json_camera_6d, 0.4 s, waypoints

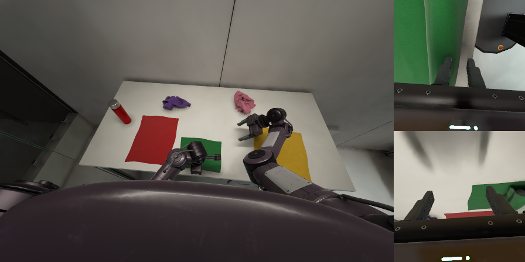R 250 3 782, -57 37 74, -9 86 -50, 90. L 2 183 694, 1 49 87, -9 87 -49, 26. Base. Head 5 60. Camera 1640, 0 -50 -87
{"right": {"position": [0.250, 0.003, 0.782], "rotation": [0.818, 0.349, 0.458, -0.089, 0.863, -0.498], "gripper": 0.090}, "left": {"position": [0.002, 0.183, 0.694], "rotation": [0.996, 0.071, -0.048, -0.086, 0.867, -0.491], "gripper": 0.026}, "base": [0.000, 0.000, 0.000], "head": [0.088, 1.046]}

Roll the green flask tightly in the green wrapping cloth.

{"right": {"position": [0.250, 0.003, 0.783], "rotation": [0.818, 0.349, 0.458, -0.089, 0.863, -0.498], "gripper": 0.090}, "left": {"position": [0.001, 0.178, 0.686], "rotation": [0.996, 0.076, -0.039, -0.085, 0.860, -0.503], "gripper": 0.026}, "base": [0.000, 0.000, 0.000], "head": [0.090, 1.045]}
